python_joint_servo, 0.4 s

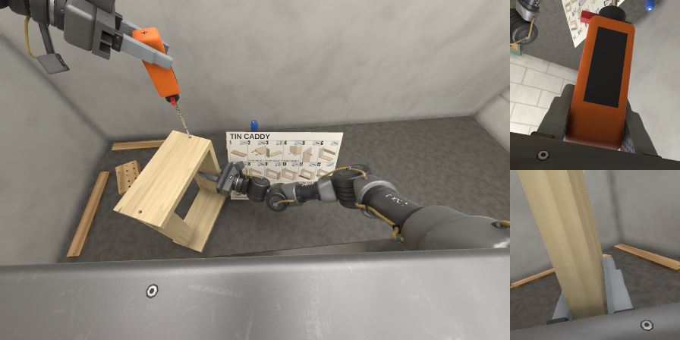R joints 48 8 -111 76 37 6 -124, 478 172 183, 34 94 6, 94 -34 -1, 18. L joints 106 53 -67 121 -63 21 107, 482 155 586, 26 -72 -64, 94 34 0, 42. Torso joints 862. Base. Camera 118 -2 763, 53 -2 -85, -3 -100 0
right.servo_j([0.832, 0.136, -1.935, 1.328, 0.645, 0.112, -2.158])
right.gripper.move(0.018)
left.servo_j([1.853, 0.927, -1.166, 2.109, -1.091, 0.374, 1.865])
left.gripper.move(0.042)
torso.move(0.862)
base.move(0.000, 0.000, 0.000)

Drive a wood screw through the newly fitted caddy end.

right.servo_j([0.827, 0.139, -1.927, 1.330, 0.640, 0.112, -2.133])
right.gripper.move(0.000)
left.servo_j([1.830, 0.934, -1.170, 2.125, -1.079, 0.354, 1.859])
left.gripper.move(0.032)
